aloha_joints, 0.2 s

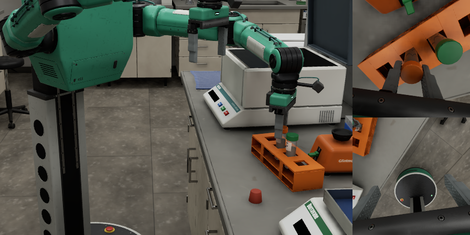R joints 114 17 -96 73 -69 98 -124, 655 -57 337, 0 0 -100, 0 -100 0, 110. L joints 91 12 -96 47 94 -86 49, 787 121 103, 0 1 -100, 25 -97 -1, 32. Torso joints 678. Camera 1429 -1065 606, -62 71 -33, 75 66 1
[1.582, 0.208, -1.682, 0.815, 1.646, -1.498, 0.856, 0.30, 1.982, 0.299, -1.675, 1.269, -1.204, 1.704, -2.168, 1.00, 0.678]

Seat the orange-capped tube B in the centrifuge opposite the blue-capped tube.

[1.597, 0.210, -1.672, 0.817, 1.650, -1.519, 0.856, 0.21, 1.982, 0.300, -1.675, 1.270, -1.204, 1.704, -2.168, 1.00, 0.679]
